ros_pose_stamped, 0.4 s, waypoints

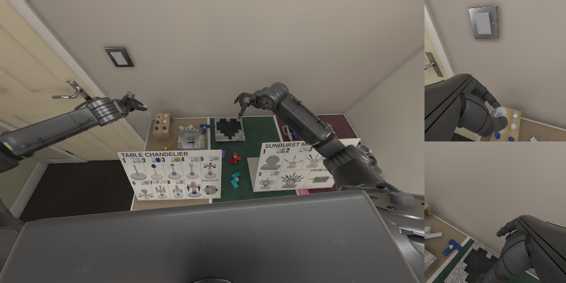R 550 -159 286, -1 37 -93, 100 2 0, 55, tips 12 -7 104, 13 85 105, 5 37 62, -8 34 55, -17 32 50. L 573 256 315, 33 -47 -82, -82 -57 0, 7, tips 13 -26 104, 13 -53 105, 5 -38 52, -9 -35 47, -18 -35 43. Base. Head -5 61. Camera 120 -6 781, 48 -4 -88, -9 -100 0
right_pose: {position: {x: 0.5503, y: -0.1588, z: 0.2863}, orientation: {x: -0.686, y: -0.702, z: -0.133, w: 0.137}}
right_gripper: {position: 0.0553}
right_thumb: {thumb_x: 0.0123, thumb_y: -0.0067, thumb_z: 0.1044}
right_index: {index_x: 0.0125, index_y: 0.0855, index_z: 0.1047}
right_middle: {middle_x: 0.0052, middle_y: 0.0369, middle_z: 0.0620}
right_ring: {ring_x: -0.0079, ring_y: 0.0343, ring_z: 0.0552}
right_little: {little_x: -0.0174, little_y: 0.0325, little_z: 0.0501}
left_pose: {position: {x: 0.5732, y: 0.2558, z: 0.3153}, orientation: {x: 0.846, y: -0.439, z: 0.268, w: 0.140}}
left_gripper: {position: 0.0071}
left_thumb: {thumb_x: 0.0129, thumb_y: -0.0255, thumb_z: 0.1043}
left_index: {index_x: 0.0128, index_y: -0.0525, index_z: 0.1054}
left_middle: {middle_x: 0.0054, middle_y: -0.0379, middle_z: 0.0523}
left_ring: {ring_x: -0.0088, ring_y: -0.0351, ring_z: 0.0471}
left_little: {little_x: -0.0183, little_y: -0.0351, little_z: 0.0431}
base: {forward: 0.0000, left: 0.0000, turn_left: 0.000}
head: {pan: -0.086, tilt: 1.064}

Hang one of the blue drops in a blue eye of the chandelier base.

right_pose: {position: {x: 0.5501, y: -0.1585, z: 0.2865}, orientation: {x: -0.686, y: -0.702, z: -0.133, w: 0.136}}
right_gripper: {position: 0.0556}
right_thumb: {thumb_x: 0.0121, thumb_y: -0.0072, thumb_z: 0.1046}
right_index: {index_x: 0.0120, index_y: 0.0857, index_z: 0.1045}
right_middle: {middle_x: 0.0052, middle_y: 0.0369, middle_z: 0.0617}
right_ring: {ring_x: -0.0080, ring_y: 0.0344, ring_z: 0.0552}
right_little: {little_x: -0.0172, little_y: 0.0324, little_z: 0.0501}
left_pose: {position: {x: 0.5730, y: 0.2559, z: 0.3153}, orientation: {x: 0.846, y: -0.439, z: 0.268, w: 0.140}}
left_gripper: {position: 0.0000}
left_thumb: {thumb_x: 0.0136, thumb_y: -0.0362, thumb_z: 0.1006}
left_index: {index_x: 0.0143, index_y: -0.0408, index_z: 0.1016}
left_middle: {middle_x: 0.0054, middle_y: -0.0379, middle_z: 0.0522}
left_ring: {ring_x: -0.0090, ring_y: -0.0353, ring_z: 0.0469}
left_little: {little_x: -0.0180, little_y: -0.0351, little_z: 0.0431}
base: {forward: 0.0010, left: 0.0001, turn_left: 0.240}
